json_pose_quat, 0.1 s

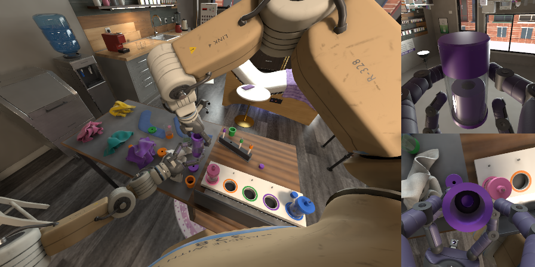R 404 -133 1132, 16 -26 -95, -85 -52 0, 60, tips 0 -38 146, 0 38 146. L 405 -131 1081, 35 -94 0, 94 35 0, 42, tips 0 27 145, 0 -31 146. Base. Head -22 46. Camera 80 -10 1513, 65 -27 -71, -38 -93 1
{"right": {"position": [0.404, -0.133, 1.132], "rotation": [0.075, 0.862, -0.483, 0.137], "gripper": 0.060, "thumb": [0.000, -0.038, 0.146], "index": [0.000, 0.038, 0.146]}, "left": {"position": [0.405, -0.131, 1.081], "rotation": [0.582, 0.403, 0.581, -0.403], "gripper": 0.042, "thumb": [0.000, 0.027, 0.145], "index": [0.000, -0.031, 0.146]}, "base": [0.000, 0.000, 0.000], "head": [-0.385, 0.801]}

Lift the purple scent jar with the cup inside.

{"right": {"position": [0.404, -0.136, 1.160], "rotation": [0.074, 0.868, -0.472, 0.134], "gripper": 0.066, "thumb": [0.000, -0.043, 0.146], "index": [0.000, 0.043, 0.146]}, "left": {"gripper": 0.027, "thumb": [0.000, -0.001, 0.133], "index": [0.000, 0.011, 0.128]}}
